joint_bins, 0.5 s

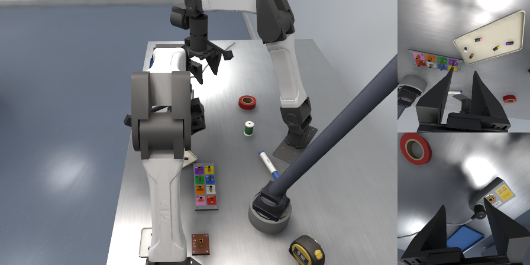R joints 0 24 76 79 90 3, 398 -294 116, 0 0 -100, 5 100 0, 75. L joints 52 24 80 76 75 -89, 290 2 96, -20 -16 -97, 63 -77 -1, 40. Camera -146 482 687, 45 -60 -66, -80 -60 0

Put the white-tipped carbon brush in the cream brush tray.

128 128 128 128 128 128 255 128 128 115 141 128 128 137
